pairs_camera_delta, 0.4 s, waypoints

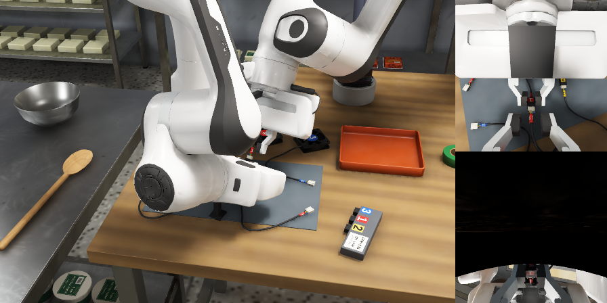R 33 26 972, 49 -9 87, -85 -26 45, 12. L 47 -14 976, -27 96 5, -86 -26 45, 24. Camera 614, -4 -83 -56

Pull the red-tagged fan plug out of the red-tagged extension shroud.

R: position x=+0 y=+0 z=+0 grip=-12 | L: position x=-1 y=+5 z=+1
